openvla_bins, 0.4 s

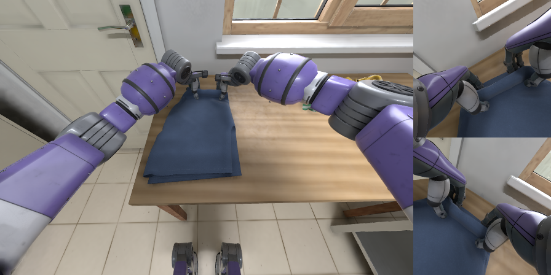R 61 -193 625, -15 52 84, -14 -85 50, 21, tips 16 31 123, 21 67 125, 4 67 125, -12 66 121. L -44 -197 629, 14 54 83, -4 84 -54, 24, tips 16 -30 124, 21 -68 125, 4 -69 125, -12 -66 122. Base. Head 0 54. Camera 1214, 0 -58 -81

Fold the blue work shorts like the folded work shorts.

128 129 127 131 128 128 47 129 134 127 128 126 128 128 125 128 128 123 128 128 130 127 134 129 128 11 130 111 123 128 136 126 128 132 126 128 132 128 128 128 128 128 128
